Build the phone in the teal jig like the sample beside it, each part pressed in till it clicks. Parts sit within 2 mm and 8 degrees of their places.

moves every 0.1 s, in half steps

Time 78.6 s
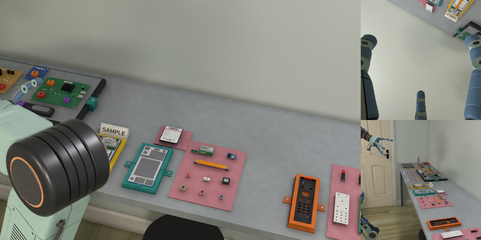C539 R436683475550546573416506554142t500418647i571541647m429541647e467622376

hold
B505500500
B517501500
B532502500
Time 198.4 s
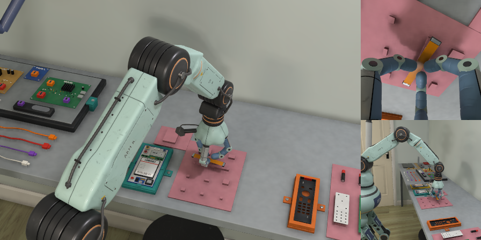C539 R532774543500600500542500591013t500484632i512507631m489507631e496654486

R457480491500536500500
R455484490500536500500
R455488492500538500500
R455492492500538502500
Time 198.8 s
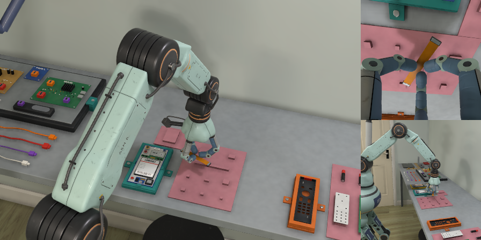C539 R523770542501600500565499576013t500484632i512507631m489507631e491648484

R453496492498538502500
R453496492498538500500
R453498492500536500500
R453498492500536502500
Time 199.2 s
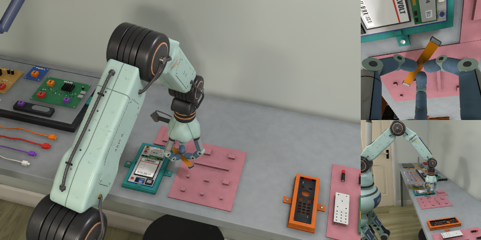C539 R512769540501600500584500555013t500484632i512507631m489507631e486645483

R453500492500538502500
R453502492500538500500
R453504492500538500500
R453506490500538500500
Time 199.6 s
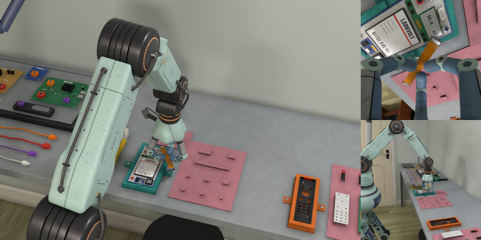C539 R502769538500600500596500529013t500484632i512507631m489507631e481642482

R455508490500536500500
R457508491500538500500
R462510494500538502500
R470512496500538502500
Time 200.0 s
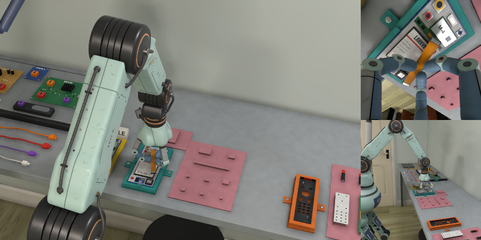C539 R493771536500600500600500501013t500484632i512507631m489507631e477641482

R481512498500538500500
R489510496500532500500
R493508497500526500500
R498506500500516500500
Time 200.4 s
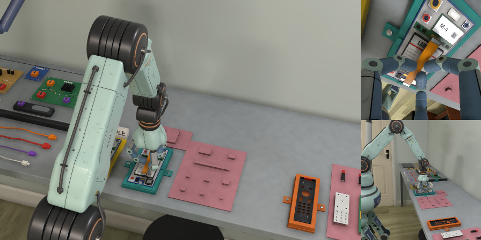C539 R490774536500600500597500477013t500484632i512507631m489507631e476641483

hold
R500500500
hold
hold
R500508500500502500500
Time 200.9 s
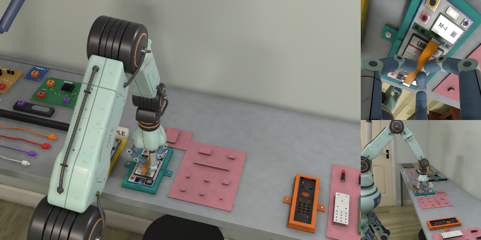C539 R490774536500600500597500474013t500484632i512507631m489507631e476642484

R502516500
R502516500
R500510500500500502500
R500508500
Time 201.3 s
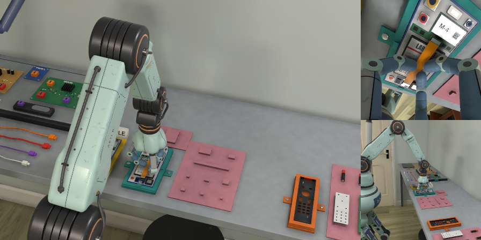C539 R490777536500600500596500473013t500484632i512507631m489507631e477643485

R500506500
R500506500
R500508500
R500510500
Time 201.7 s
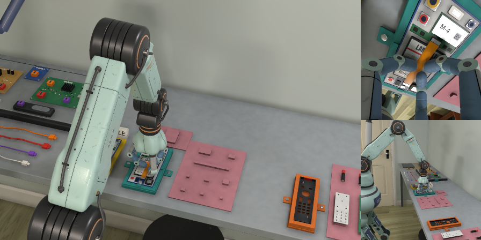C539 R490778536500600500596500473012t500485632i512507631m489507631e477644486

R500510500
R500510500
hold
hold
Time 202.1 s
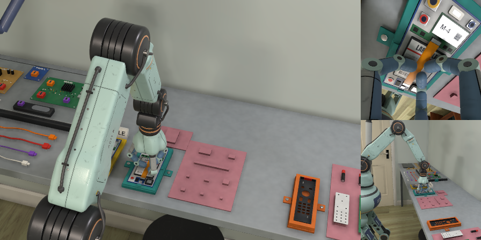C539 R490778536499600500596501473012t500485631i512507631m489508631e477644486

R500504500t500500502i501500502m499499502
R500500500t500490509i510505508m490505508
R500498500t500479513i521511513m478511513
Rt500474512i525514513m474514513
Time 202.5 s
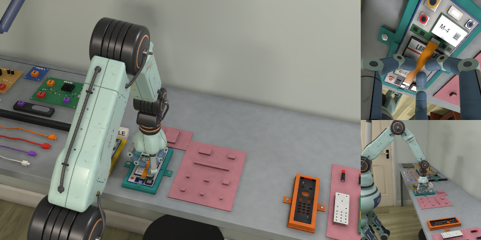C539 R490777536500600500596500473020t500482635i515509635m485509635e477643485

Rt500473509i527515511m473515511
Rt500475506i526514508m474515508
Rt500480503i525514506m474515506
Rt500486501i525514505m474515505
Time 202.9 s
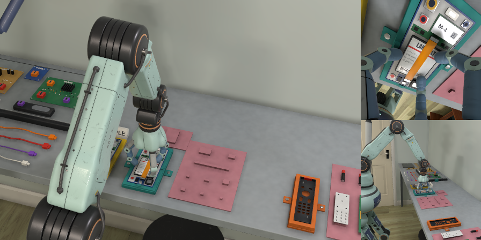C539 R490775536500600501596500473057t500457644i529517643m472517642e477642484

R502514498t500498499i525513504m473515504
R501504496t500501499i524513503m474514504
R501484494506500499500t500504502i521511502m477512503
R497458488516500497500i497498500m485508502
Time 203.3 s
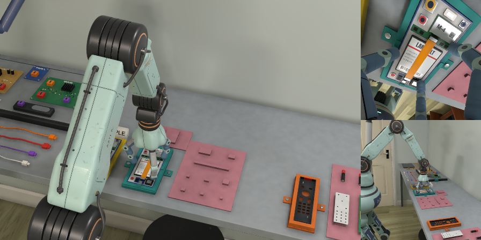C539 R490773536501600501596499473089t500455643i552530647m454527647e476640482

R493428477525500494500t500502502i488493499m497501500
R491412469531500491500i485492499m513493499
R490418463533500491500i490495498m516491498
R487436460533500491500m513493498
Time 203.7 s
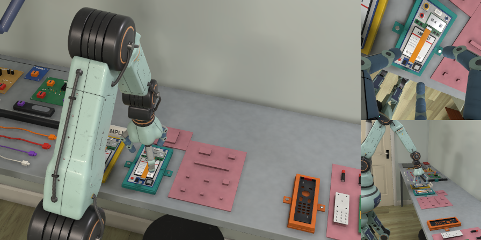C539 R488756531507597523596500473077t500457645i540523646m456525647e471626463

R491460467527500492500
R495476477521500491500i499499500
R498484484517500492500
R493490487514500497500
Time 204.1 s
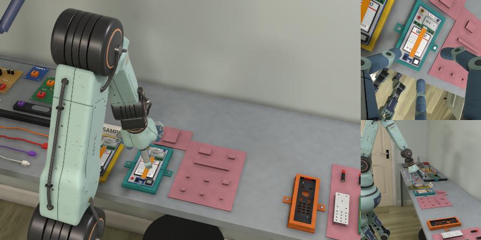C539 R487749526513591540596498473070t500457645i538522645m462521645e467621451

R492496492508500500500
hold
hold
hold
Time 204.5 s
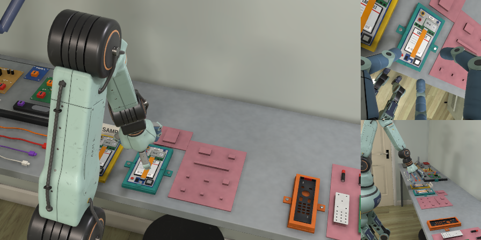C539 R486748525512590543596500473070t500457645i537521645m463521645e467620449

hold
R500500500500500500500
hold
hold
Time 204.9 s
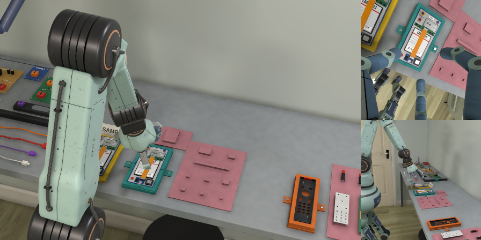C539 R486748525512590543596500473070t500457645i537521645m463521645e467620449

hold
hold
hold
hold
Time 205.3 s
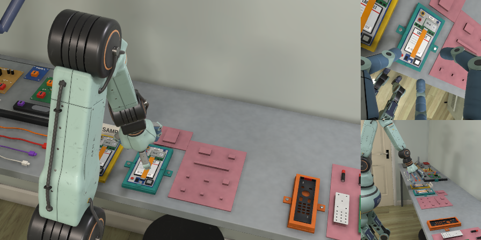C539 R486748525512590543596500473070t500457645i537521645m463521645e467620449

done
